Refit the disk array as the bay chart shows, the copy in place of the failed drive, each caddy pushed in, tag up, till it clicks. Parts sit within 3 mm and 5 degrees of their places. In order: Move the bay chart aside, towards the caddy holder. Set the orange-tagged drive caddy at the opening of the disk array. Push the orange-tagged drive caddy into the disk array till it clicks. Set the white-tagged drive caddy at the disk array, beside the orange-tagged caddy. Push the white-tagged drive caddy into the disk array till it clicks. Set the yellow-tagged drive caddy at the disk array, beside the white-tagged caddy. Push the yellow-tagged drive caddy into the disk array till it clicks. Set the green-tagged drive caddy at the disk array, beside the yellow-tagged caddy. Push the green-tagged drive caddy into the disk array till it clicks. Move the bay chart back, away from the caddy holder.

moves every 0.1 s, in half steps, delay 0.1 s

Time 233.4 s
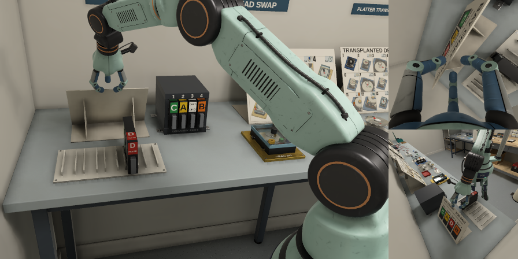C528 R437599505486587546524548416032t500476647i521512647m479512647e508528418

R495534517504500501500t500505500i495497500m505497500
R495530517t500505500i495497500m505497500
R497524514t500505500i495497500m505497500
R497512507t500505500i495497500m505497500
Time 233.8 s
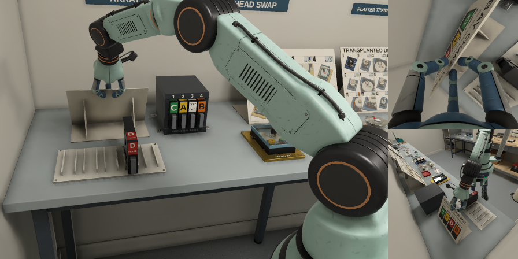C528 R436606509486587548524550417016t500484647i514508647m486508647e507533420

R499506502t500505500i495497500m506497500
Rt500505500i494497499m506497499
Rt500505500i494497499m506497499
Rt500500499i495497500m505497500
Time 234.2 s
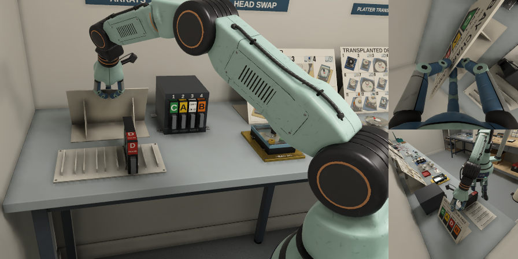C528 R436606509486587548524550417004t500488647i508505647m492505647e507533421

Ri496497500m504497500
Rt500508496i493495495m508495495
Rt500522488i477486480m523486480
Rt500533478i465480463m535480463
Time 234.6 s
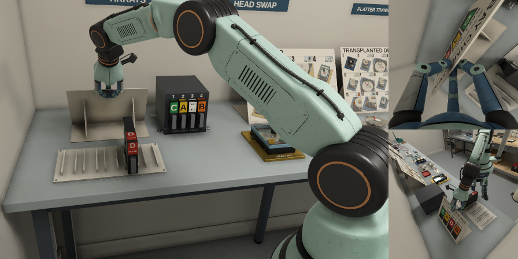C528 R436606509486587548524550417000t500489646i506503646m495503646e507533421

Rt500534475i463479458m537479458
R500494500i464479459m536479459
R500476500i464478460
R501452498502502501500t500531476
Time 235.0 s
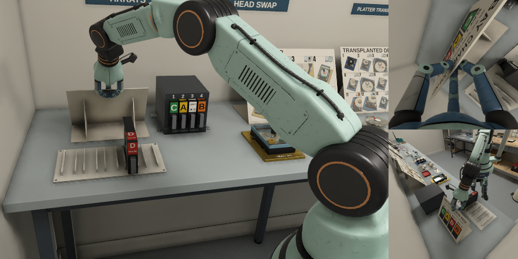C528 R436603509486587548524550417000t500492645i505504645m495504646e507533420

R502426490504510501500
R503408482506522502500
R503400475509530504500
R504400474510534506500
